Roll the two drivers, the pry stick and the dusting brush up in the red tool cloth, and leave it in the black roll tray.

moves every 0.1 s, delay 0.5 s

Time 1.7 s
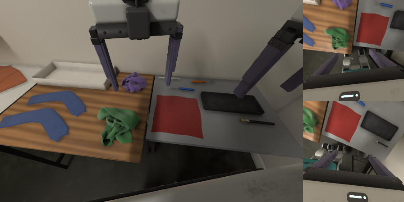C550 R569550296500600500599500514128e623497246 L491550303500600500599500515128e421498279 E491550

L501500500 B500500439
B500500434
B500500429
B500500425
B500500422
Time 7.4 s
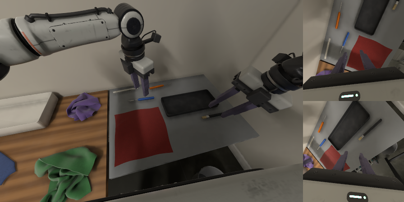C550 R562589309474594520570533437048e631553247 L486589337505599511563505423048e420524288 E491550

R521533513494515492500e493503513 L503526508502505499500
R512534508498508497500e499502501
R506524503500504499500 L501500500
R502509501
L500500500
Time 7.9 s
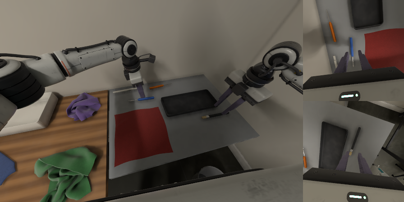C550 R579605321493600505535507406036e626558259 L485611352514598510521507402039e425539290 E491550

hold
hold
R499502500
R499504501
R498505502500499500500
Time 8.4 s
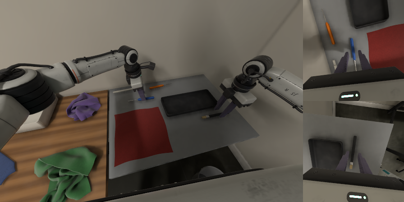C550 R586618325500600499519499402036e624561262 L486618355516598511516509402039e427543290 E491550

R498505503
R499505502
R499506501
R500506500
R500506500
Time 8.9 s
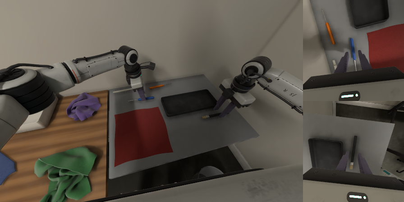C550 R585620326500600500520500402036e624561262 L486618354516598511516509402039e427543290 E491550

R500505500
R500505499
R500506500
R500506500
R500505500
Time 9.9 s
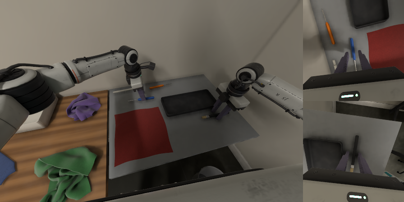C550 R585626326500600500520500402036e623563262 L486618354516598511516509402039e427543290 E491550

hold
hold
hold
R504500500 L503510501
R506499499501499500464 L505518502
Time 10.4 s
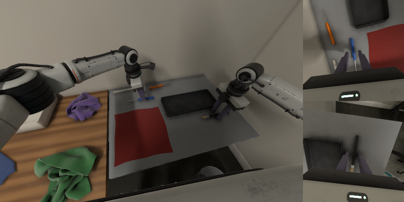C550 R585626326500600500520500402036e623563262 L486618354516598511516509402039e427543290 E491550

L504517502500501500500
R501499500500500501500 L502510501500501500461
R500494500
R500487500
R500475500 L499495499
R500467500 L497487498
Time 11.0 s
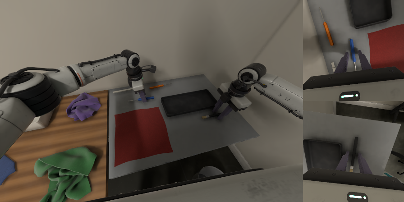C550 R586625326500600501521500402036e624562261 L487623355516598511516508402039e429545290 E491550

R500477500 L495475497
R500492499 L495468497
L497478498
L499492499
R500501501
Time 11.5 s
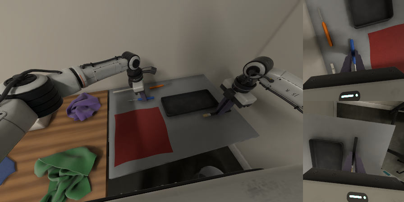C550 R586617326500600501521501402011e624560261 L487623355516598511515508402014e430546290 E491550

L500500500
L501500496
L504499477499499500500e483495496
L505498457e472493494
L507497448498499500500e473495493
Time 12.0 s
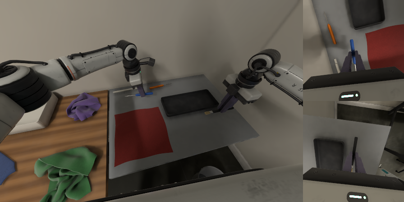C550 R586613326500600500521500402011e625558262 L486613354516598511515508402014e425541290 E491550

L507498446497499499500e477497493
L507498446496500499500e482497494
L507498446496500500500e486496495
L508498446497499500500e489496496
L508498446497499499500
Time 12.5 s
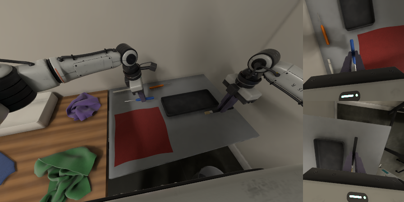C550 R586613326499600500521500402011e625559262 L487612341516598511517509402014e419539289 E491550

L508498446496499499500
L507499448
L506506458497500500500
L504515470
L503526483
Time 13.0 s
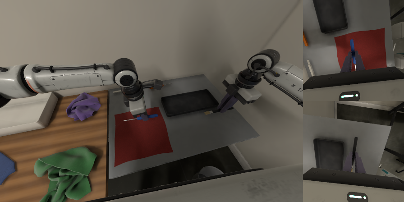C550 R586613326499600500521500402011e625558262 L491611312517598507518504402014e409537286 E491550

L502531493e503515500
L501524498e503510500
R496500498 L500514500500500500510
R475499492 L499506500500500500507
R453498485e488511515 L499498500
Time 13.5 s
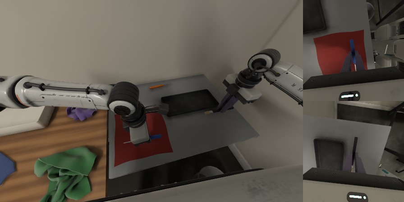C550 R586613326500600500521500402011e625558262 L494615290517598504519500402014e407539285 E491550

R444498482e485508521 L499480502
R443498482e484504524 L498464506501499501476
R443498482e481500528 L493467517503499502500
R443498481e478496531 L487479530505499503500
R442498481e475494533 L480490544507498504500
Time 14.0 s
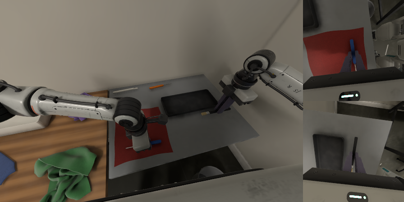C550 R579613324500600501520501402011e623560263 L494624288517599503519500402024e408545285 E491550

R443498481e468493535 L476498554509498505500
R443497482499501501500e464492535 L474501557509498505500
R443497482e459490534 L474501557509498506500
R443498481e454492531 L475501558510498506500
R443498481e451490528 L475501558510497506500
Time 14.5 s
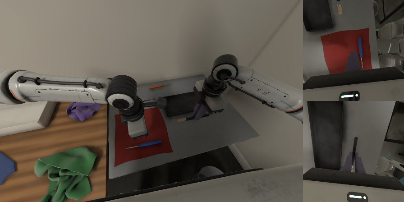C550 R544612313500600501521501402011e610561282 L489610301513599511521508403000e406535284 E491550

R443498482e447491524 L474501557510497506500
R445499482 L475500557510498505500
R454506485 L475500558510498506500
R465514489 L475501557510498506500e512503505
R480527494 L477504554510498505500e514504506
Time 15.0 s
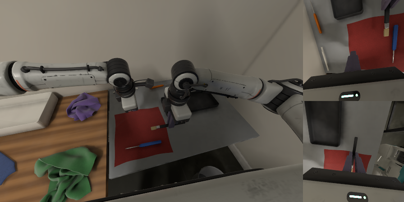C550 R516611304500600500520500402011e592557297 L476611330503597526523524406000e405534284 E491550

R492534498 L480508549509498505500
R499527499 L485517540506499504500
R501515500501500500510 L490523530504500502500
R500506501501500500507 L495517516
hold
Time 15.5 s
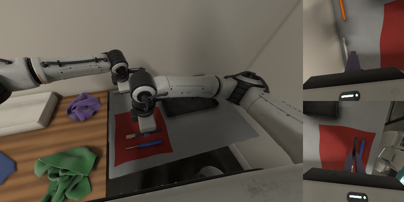C550 R491615296500600500520500402011e566557305 L462611361492591542524542413000e410534286 E491550

L501502501
hold
hold
R501499500
R501480501
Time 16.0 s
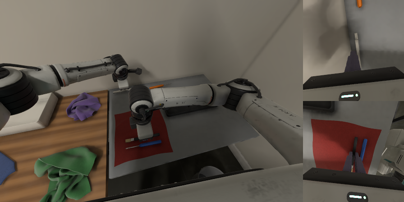C550 R490624296500600501520501402011e564562304 L455618378487587548523550416000e419541289 E491550

R502464504500500500508
R509465516501500500500
R518475530502499500500
R525487546502498501500
R527496557503498501500
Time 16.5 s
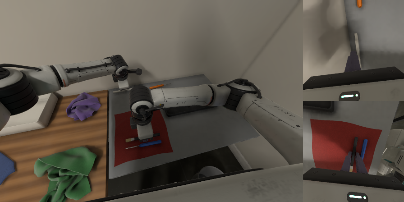C550 R490623296500600501520501402018e565562304 L456619378487587548523550416000e419541289 E491550

R526500561504498501500
R522500561505498501500
R518500559505498501500
R514500558505498501500
R509500558505498501500
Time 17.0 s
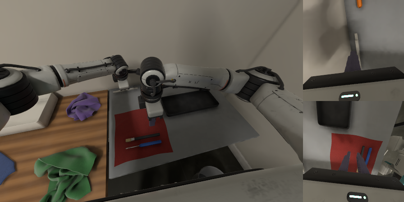C550 R499610312499600503521504402026e572553305 L456619378487586548523550417000e419541289 E491550

R505500556505498501500
R501500555505498501500
R498501554505497501500
R496504550505498501500
R495510544505498501500
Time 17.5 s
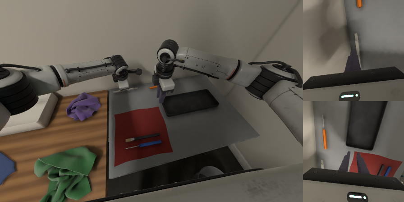C550 R510610345497599511525511404026e580550304 L456619378487587548523550417000e419541289 E491550

R496520533
R497526521
R498519510502500500500
hold
R498501500
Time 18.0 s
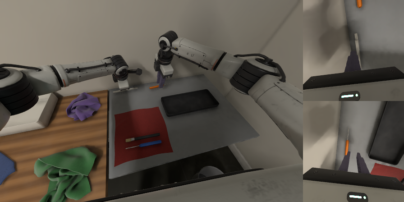C550 R510612376494598518529519406026e565547308 L456619378487587548523550416000e419541289 E491550

hold
R499502500 L500501500
R499506502 L500505502
R499511504 L499509504
R499512503 L499510504
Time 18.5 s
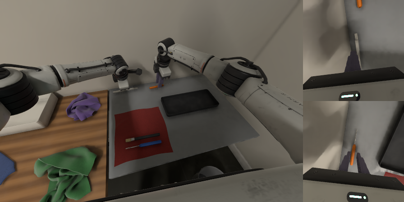C550 R510619382494598520530521407026e559550308 L456619378487587548523550416000e419541289 E491550

R499510502500500500474 L499508503
R500505501 L501505496
L503502489
R500495499 L503501486
R501487498 L504501485
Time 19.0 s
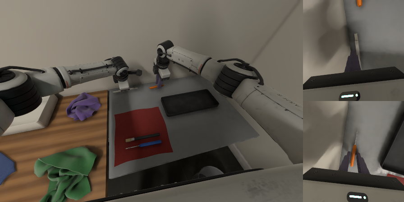C550 R509622383494598520530521407026e557551307 L456621379487587548523550416000e420543289 E491550

R502474496 L504501485e492495498
R502467493 L504500485e494494499
R501477495 L505500485
L504499486499500500536
R500500500 L503494489497500499500
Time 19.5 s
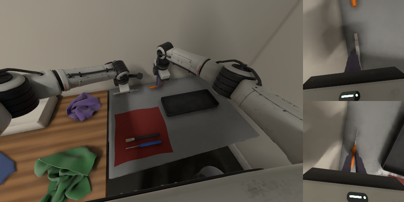C550 R509623383494598520529521407013e556551307 L457623375487586549523550417000e418543288 E491550

L503488492494500498500
L502491493490500497500
L501497495486500496500
L501500496484500496500
L503501496484500496500
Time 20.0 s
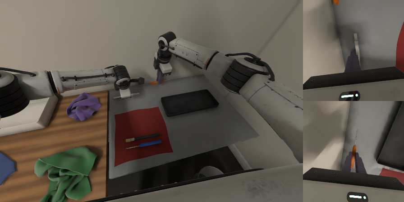C550 R510613380494598520529521407013e561547308 L459622366487587547523549416010e414541287 E491550

L503501495483500496500
L502500495484500496500
L502500497491500497500
hold
hold
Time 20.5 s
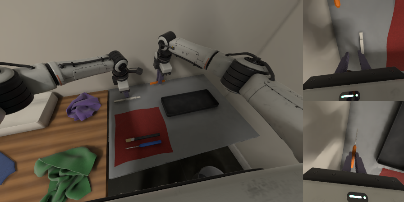C550 R510613381494598520529521407013e561547308 L460620363493596527525528407036e417540288 E491550

hold
hold
hold
L501501494497500499506
L503502488495501499500
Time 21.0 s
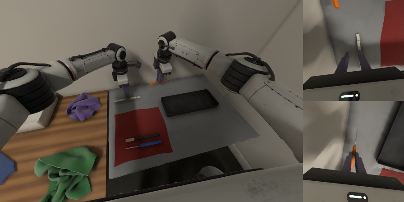C550 R510613381494598520529521407013e561547308 L461620362498600508526509404036e427543290 E491550

L505502485495502499500
L504503486495502499500
L502510491496501499500
L501515497
L501511500
R500500500
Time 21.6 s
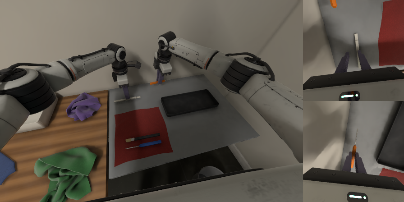C550 R510613381494598520529521407013e561547308 L462621358499600504525504403039e427543290 E491550

hold
L499500500500500500460
L499500500500500500460
L500500500500500500460
hold
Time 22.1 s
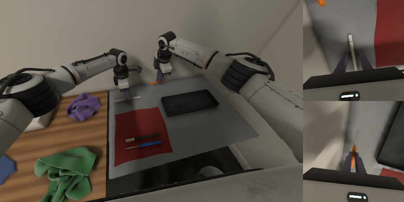C550 R510613380494598520529521407013e561547308 L463625355500600499524500403042e428546290 E491550

hold
L500500500500500500477
hold
hold
L500499500
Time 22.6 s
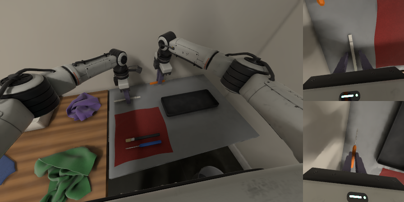C550 R510613381494598520529521407013e561547308 L463625355500600500524500403023e428546290 E491550

L500494500
L500486500e497489501
L500475500
L500468500
L500477500
L500492499
hold
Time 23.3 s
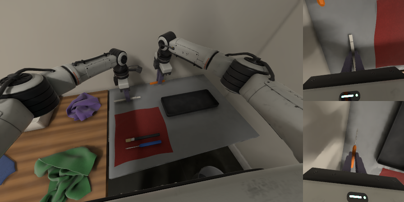C550 R510613381494598520529521407013e561547308 L463624355500600500524500403011e428545290 E491550

hold
L509499480
L518497459e470494494
L521496449500501500500e471492493
L523497446499502499500e477495493
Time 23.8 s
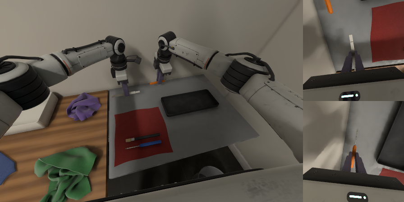C550 R510613381494598520529521407013e561547308 L463613355500600500524500403011e426539290 E491550

L524498444e484496495
L524496444499501500500
L524497443
L524497444498501500500
L522500448
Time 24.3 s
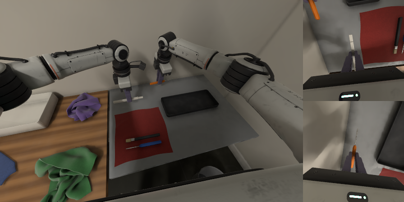C550 R510613381494598520529521407013e561547308 L470613338500600501523501403011e413537287 E491550

L520505454499501500500e508500503
L514516467499501500500
L508528482
L503527492
L501517498500500499510
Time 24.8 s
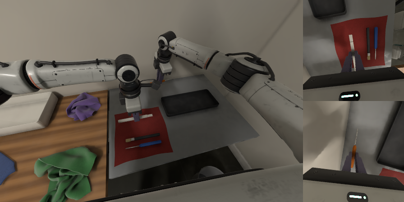C550 R510612381494598520529521407013e561547308 L482610310500600501521501402011e411535286 E491550

L501508500500500499507
L500503500500500500500
hold
hold
L498487500500499500500
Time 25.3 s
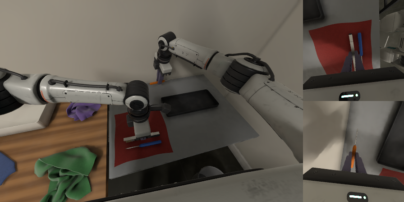C550 R510613380494598520529521407013e561547308 L488621295500600500520500402011e414541287 E491550

L496471500500496500500
L491468498500487500500
Re500501500 L484475497500477500500e484484494
L477484496500469500500e479489491
L473490496499463500500e475494488
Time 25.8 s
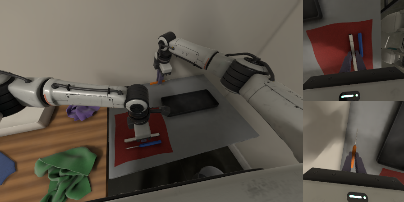C550 R510613381494598520529521407013e561547308 L488623295500600500520500402018e414542287 E491550

L471494495499459500500e473495486
R500500499 L469495495499458501500
R494499484499501500500 L469494495500458501500
R486499462497501499500 L470494495500458500500
R481498448496502498500 L470495495500458500500
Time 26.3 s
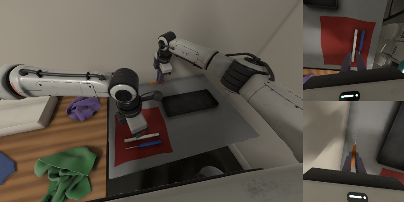C550 R510613380493598520529521407013e561547308 L481609294500600501550500414018e406534285 E491550

R480498445495502499500 L469495494499457500500
R481499445495502499500 L469495495499457500500e477496477
R481499445495502499500 L470495495499458501500e477493476
R480499445495502499500 L470495495499458501500
R480499445494503498500 L469494495500458500500
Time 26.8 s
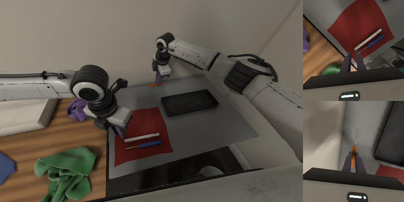C550 R507612373494598519529520406013e565548308 L464606292500600501597500475018e391532275 E491550

R479498445494502498500 L469494495500458500500
R479498445495502499500 L470495494500457501500
R480498446495502499500 L470495495499457501500
R481499447495502499500e480511498 L470495495499459500500
R482504453496502499500e481512497 L478496497500471500500
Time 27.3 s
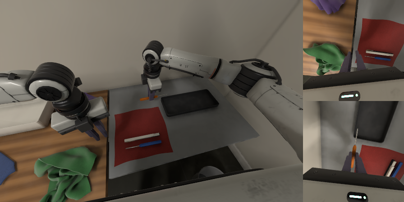C550 R496611343497599512525513404013e568550307 L447602289500600500584500554018e377530262 E491550

R486512463497502499500 L491498499500488500500
R492522478498501500500 L499500500500498501500
R496531490
R499528496
R499518499500500500510
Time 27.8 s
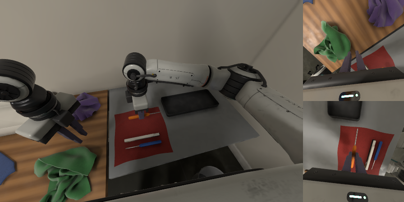C550 R485610313499600504521504402013e559554307 L430600286500600500519500598018e367531245 E491550

R500508501500500500507
hold
hold
hold
R500487499
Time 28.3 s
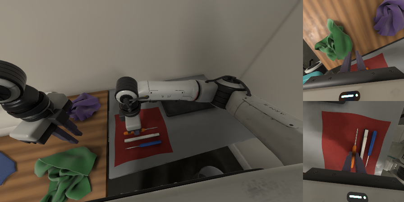C550 R480623302500600501519501402013e555561305 L428599286500600500508500600018e366531243 E491550

R502468499
R510464496500500501500
R521474490 L501500500500500500503
R534486484499500501500e535493501 L515505496500500499500
R544496479499500502500e547498496 L534511490500501498500
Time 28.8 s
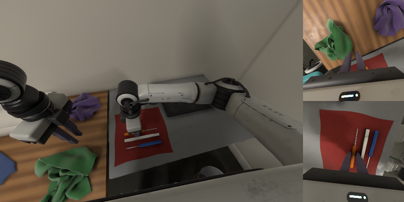C550 R480625302500600501519500402020e555562304 L428599286500600500508500600018e366531243 E491550

R550501476499500503500 L545514486500501498500
R551502476498500502500 L547515485500501497500e518503533
R545507478498500501500 L546516485500501497500e522504535
R535514481499500501500 L545516486499501497500e526508536
R522519487 L536516488499501497500e523510528
